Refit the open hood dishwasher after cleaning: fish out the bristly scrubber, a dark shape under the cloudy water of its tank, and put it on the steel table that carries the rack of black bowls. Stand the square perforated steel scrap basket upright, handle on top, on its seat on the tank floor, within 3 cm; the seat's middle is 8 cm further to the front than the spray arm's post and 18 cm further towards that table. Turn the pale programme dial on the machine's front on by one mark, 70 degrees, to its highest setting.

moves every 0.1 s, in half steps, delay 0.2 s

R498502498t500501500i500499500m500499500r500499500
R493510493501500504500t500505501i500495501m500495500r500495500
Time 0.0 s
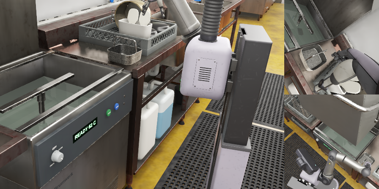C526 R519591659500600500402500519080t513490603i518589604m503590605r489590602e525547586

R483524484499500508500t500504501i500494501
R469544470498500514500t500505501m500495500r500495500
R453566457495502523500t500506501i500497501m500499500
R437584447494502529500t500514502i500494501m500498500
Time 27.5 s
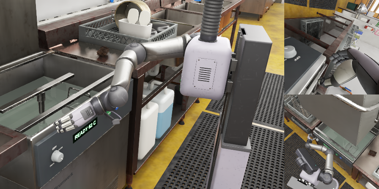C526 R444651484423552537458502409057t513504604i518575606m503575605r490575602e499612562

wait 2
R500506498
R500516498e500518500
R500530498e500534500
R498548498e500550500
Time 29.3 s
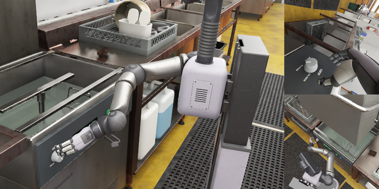C526 R444675485423552537458502409057t513504604i518575606m503575605r490575602e499635562

R500538498e498544500
hold
hold
hold
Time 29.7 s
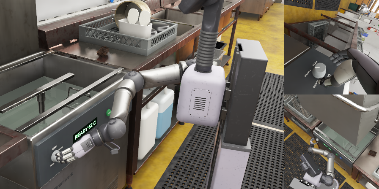C526 R444683484423552537458502409057t513504604i518575606m503575605r490575602e499643562

hold
R485512506t500503500m500498500r500498500
R474520512t500506500i499497499m500495500r500495500
R466524515
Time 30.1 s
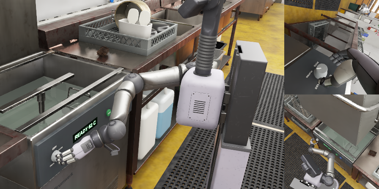C526 R444684484423552537458502409057t513504604i518575606m503575605r490575602e499645562

R472522512t500505500i500496500m500495500r500495500
R481516507t500505500i500495500m500495500r500495500
Ri500494500m500495500r500495500
Rt500504500i500495500m500495500r500495500
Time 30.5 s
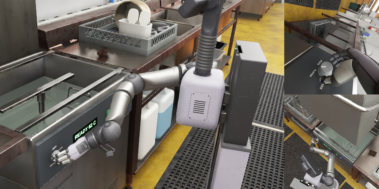C526 R439687487423552537458502409047t513510604i518571605m503569605r490569602e499646563

Rt500504500i500495500m500495500r500495500
Ri500495500m500495500r500495500
Rt500504500i500495500m501500500r500495500
Rt500504500i500498500m500501500r500495500
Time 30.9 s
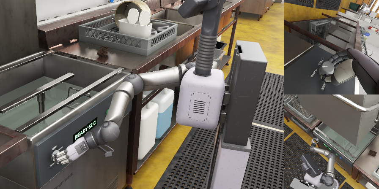C526 R439687487423552537458502409036t513515604i518564605m503563605r490563602e499646563

Rt500504500i500501500m500501500r500495500
Rt500504500r500495500
Rt500507498i500494499m500497499r499500500
Rt502521494i499485497m500492498r500501500
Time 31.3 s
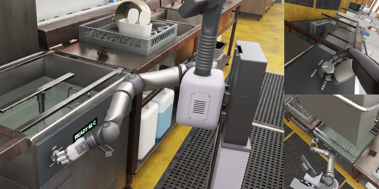C526 R439687487423552537458502409032t513519604i518563605m503564605r490557602e499646563

Rt503531488i499479494m500489497
Rt503531487i499479494
Rt503532486i500478493m501489497r500499500
R498502500494500503500t503533486i500477493m501488497
R498502500485500508500t503534485
R500502500475500512500t503536483i498475492m501487496e502524524
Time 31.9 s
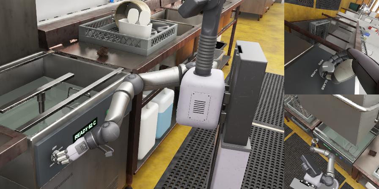C526 R439687487423552537458502409027t513522604i518561605m503562605r490557602e499646563

R500504502466500517500t505540479i498473490m500485495
R500504502461500520500t506541477i498472489
R500502502457500523500
R498504502455500523500i492477491m500483494
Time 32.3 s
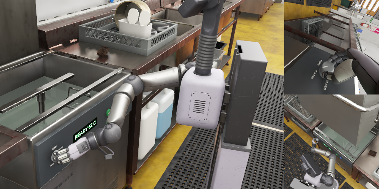C526 R439687487419551530458486410026t511522604i523560605m504563606r490556602e499649566

R496500503455500523500t511539478i489486493m500480492r501492497e512546525
R496498501455500525500
R494496503453500525500t514538478i492482491m501479491
R495498505453502525500i495478491m502481493r501493498
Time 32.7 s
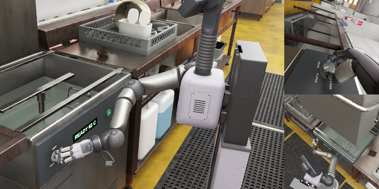C526 R440688487414547518461461417023t508524603i523555605m502564606r489558602e500656570

R495498505453502525500
R495498505455504523500
R497500505455504523500
R495500505453504523500e522540483
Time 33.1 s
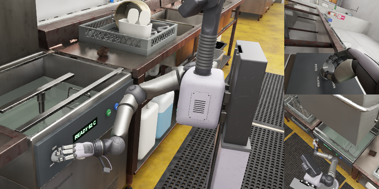C526 R439688487408539506469436429023t511523604i521556605m502562606r489555601e503663572

R495500505453504523500
R497500505455502523500t511541476i495478490r501496499
R497500507457502521500
R495500507460504518500
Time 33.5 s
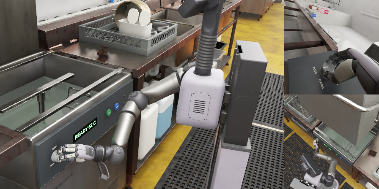C526 R439688487404528498478418448023t511523604i521556605m502562606r489555601e506669570

R495498507464504516500
R495498509470504513500
R495498509475504510500
R495498509481504507500
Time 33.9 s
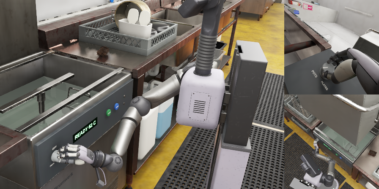C526 R439688486402516492487407465024t512522604i518556605m501561605r489555601e509672565

hold
hold
hold
hold
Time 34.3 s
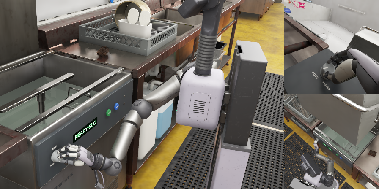C526 R439688486401512491491404473024t510522604i518556605m502562606r489556602e510674561

R498496510t511535484i499483494m502487495r501496499
Rt504512497i499494499m501496499r500499500
Rt500499500i499501500m500501500r500501500
Rt499498500i498503500m500502500r500503500
Rt500497500i498505500m500503500r500505500
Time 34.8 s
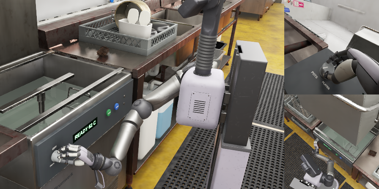C526 R439688487401512491491404473025t511521604i520556605m502563606r489556602e510674561

R499498508t500497499i499506500m500504499r500505500
R511496508t502487500i500517501m500511500r500512500
R526496508t502482500i499528500m501517500r500516501
R547494505t502479500i497528498m501519500r500519501e503512530
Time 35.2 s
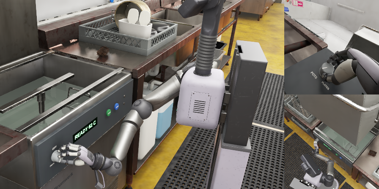C526 R440688487401512492491404475033t510517604i520559604m502566605r489561602e511674561

R565492502t501486500i498513499m501511499r500515500e503516536
R573486503t501493500i499502500m501503499
R573480503i500497501
R563478505
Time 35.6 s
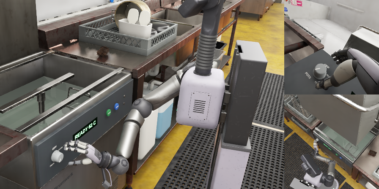C526 R447686488401512492490404475078t512495604i518587604m503585605r489582603e511675565

R555480502
R541484502
R530488499
R518494499
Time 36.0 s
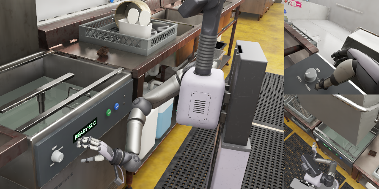C526 R458683489401512492490404475077t512495604i518584605m503584605r489584602e510676570

hold
hold
hold
hold
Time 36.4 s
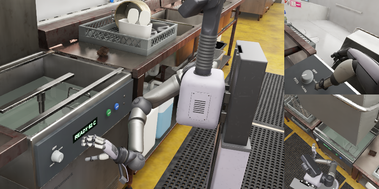C526 R461681489401512493490404475077t513495604i518584605m503584605r489584602e510676571

hold
hold
hold
hold
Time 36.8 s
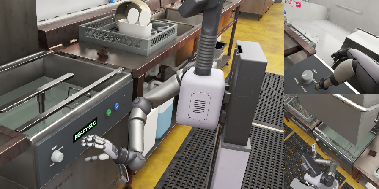C526 R461681489401512493490404475077t513495604i518584605m503584605r489584602e510676571

hold
hold
hold
hold
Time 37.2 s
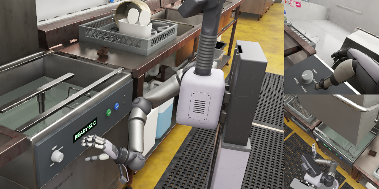C526 R461681489401512493490404475077t513495604i518584605m503584605r489584602e510676571

done
